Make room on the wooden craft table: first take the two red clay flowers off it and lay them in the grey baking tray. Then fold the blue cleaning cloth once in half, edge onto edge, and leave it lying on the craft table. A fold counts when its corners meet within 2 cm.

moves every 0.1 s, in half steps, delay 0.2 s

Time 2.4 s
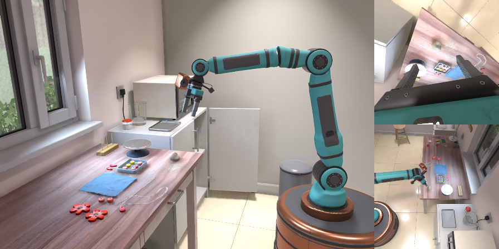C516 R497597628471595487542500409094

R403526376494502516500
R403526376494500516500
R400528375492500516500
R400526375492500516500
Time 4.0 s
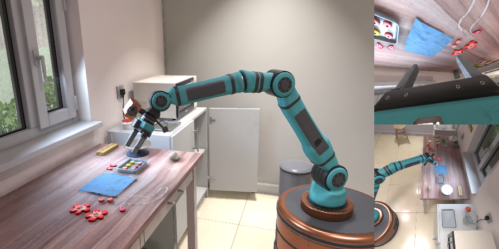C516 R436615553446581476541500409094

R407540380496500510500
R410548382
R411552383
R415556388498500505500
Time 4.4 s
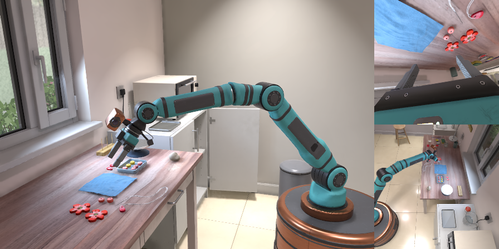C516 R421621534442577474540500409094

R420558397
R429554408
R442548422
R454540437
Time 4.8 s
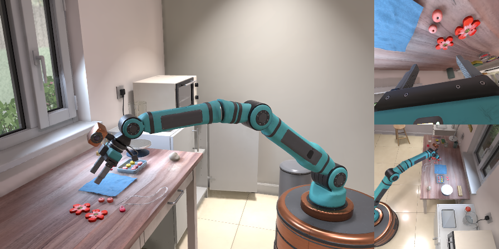C516 R408630518440576474540500409094

R465530452
R477520471
hold
R497502493
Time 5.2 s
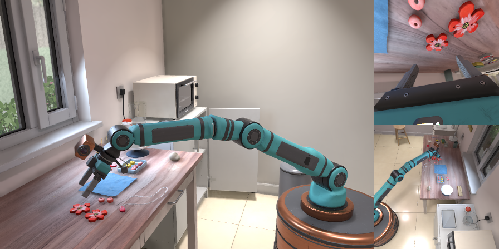C516 R400637508440576474540500409094

hold
hold
R503498501
hold
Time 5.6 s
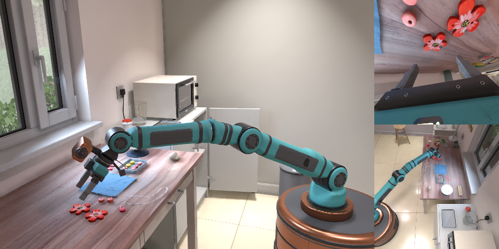C516 R399638506440575474540500409094

hold
hold
R505494502
hold
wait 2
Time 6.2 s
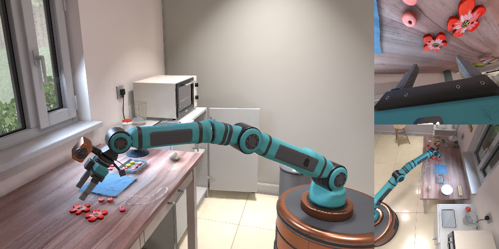C516 R399638506440575474540500409094

hold
R497510499
R492524497498498501500
R487542495499496503500
R484550492499494503500
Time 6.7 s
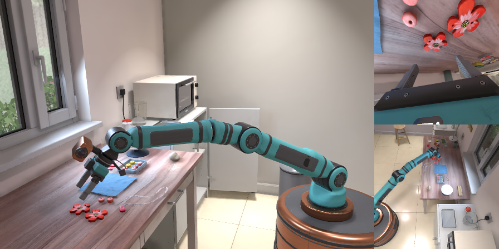C516 R399638506440575474540500409094

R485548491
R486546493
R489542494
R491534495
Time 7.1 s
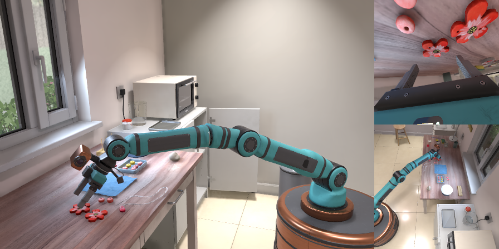C516 R396646505440575472543500410094

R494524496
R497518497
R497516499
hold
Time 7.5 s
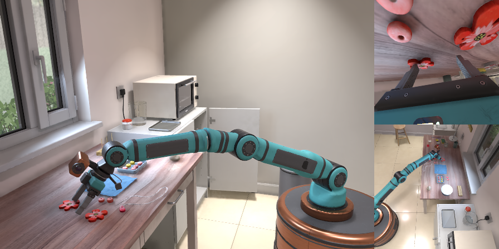C516 R395650504439574472543501410094

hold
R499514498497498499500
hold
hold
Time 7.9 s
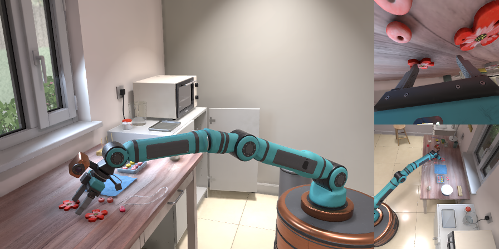C516 R394651504439574473542502409094

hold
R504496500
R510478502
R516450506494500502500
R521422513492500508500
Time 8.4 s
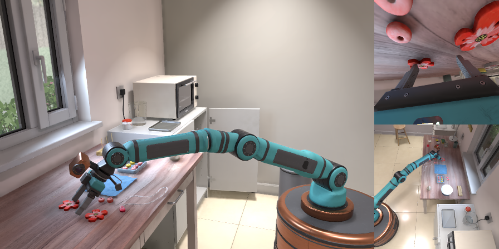C516 R394651504438574473543502410094

R507410527492502512500
R485422541491504515500
R461456547493504514500
R450480547494502511500
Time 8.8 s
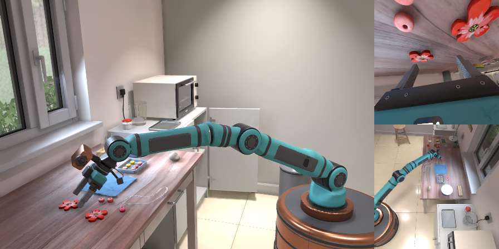C516 R396642505437571470543500410094

R455492538497502508500
R467496529
R480496519
hold
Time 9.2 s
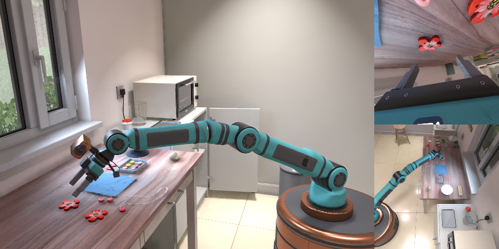C516 R390637512432567469541500409094

hold
hold
hold
hold
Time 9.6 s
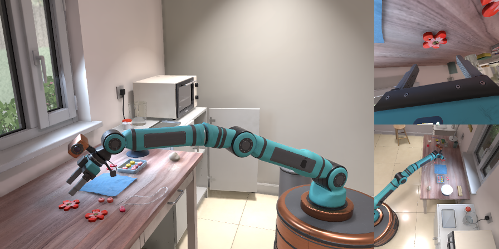C516 R387637515431566469541500409094

R499512498
R494526496
R491542493501502502500
R487550490501504502500
R487550490
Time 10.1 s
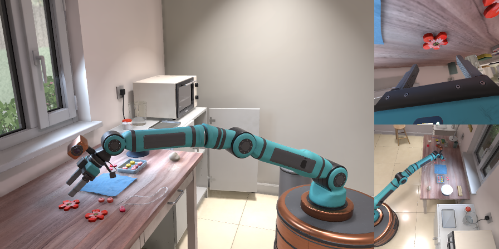C516 R386639514431566469541500409094

R488548492
R491540493
R493534494
R496526495
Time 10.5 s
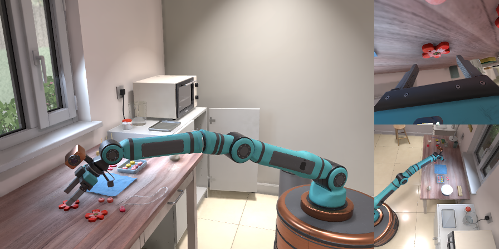C516 R383647513430566471539501408094

R497518497
R499510498
hold
hold
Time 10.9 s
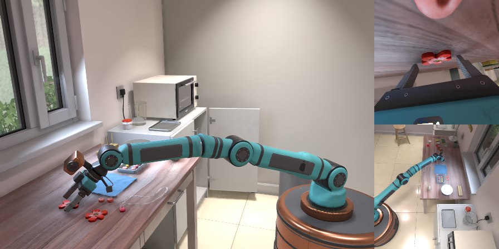C516 R382652512430566471539501408094

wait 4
R504498500
hold
R506498500
hold
hold
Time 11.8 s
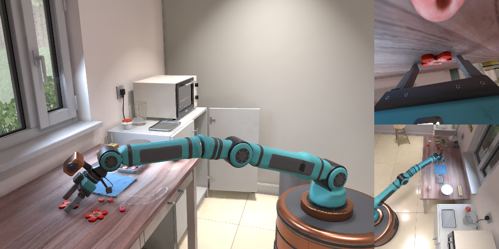C516 R382652512430565471539500408094

hold
R505498502
hold
R505502502
R504506500
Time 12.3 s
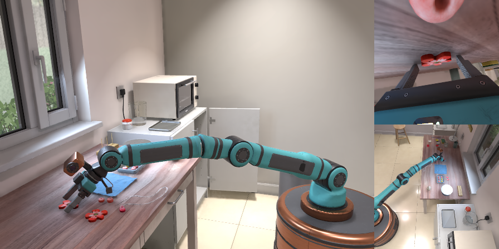C516 R382652512430565471539500408094

R504510500
R504498500500500500500
hold
hold
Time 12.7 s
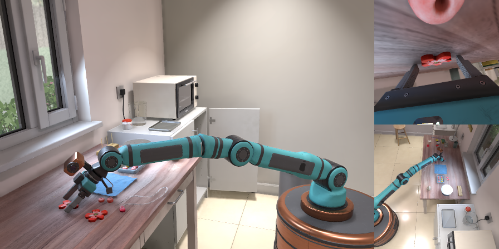C516 R382652512430565471539500408094

hold
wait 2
R504498500502500499496
hold
R503498503502500499496
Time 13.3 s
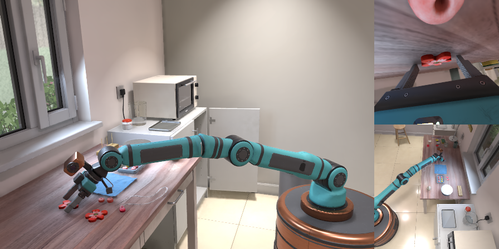C516 R382652512430565471539500408092

hold
R503498503500500500496
hold
R503498503500500500496
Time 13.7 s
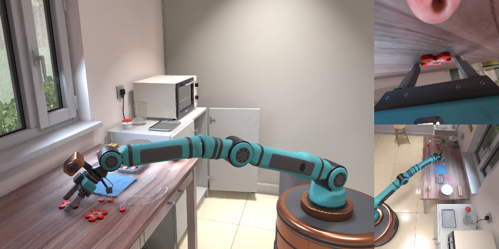C516 R382652511430566471539500408082

hold
R503498501500500500496
hold
R504498500500500500496
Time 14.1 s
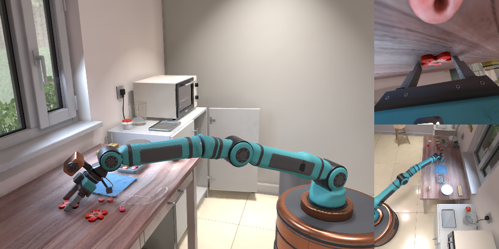C516 R382652512430566471539500408075

hold
R504498500500500500496
hold
hold
hold
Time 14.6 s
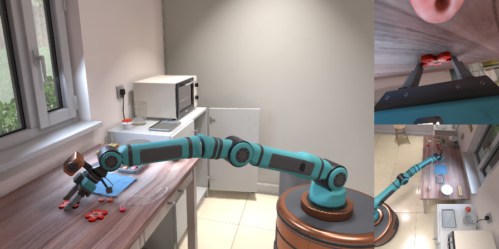C516 R382652512430566471539500408071

R510478502
R516458506
R525426518
R535402533
R542392560500506500500
R547392587500512500500
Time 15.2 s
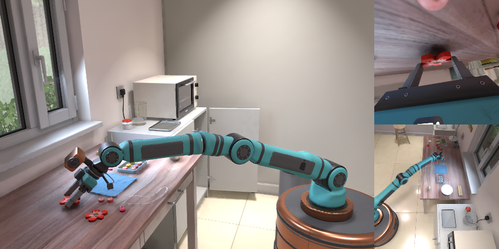C516 R384647513430566471539500408071

R547400613500522500500
R547410628500532500500
R547420639500540500500
R547428645502546499500
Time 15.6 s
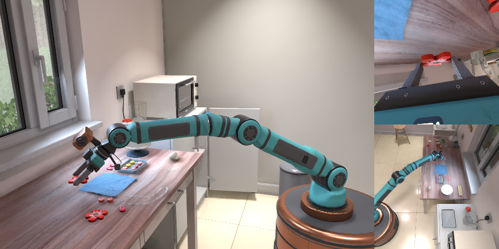C516 R390631526429565475533500405071

R548438647502550499500
R549448649502552499500
R548458647503554501500
R545466646501554502500
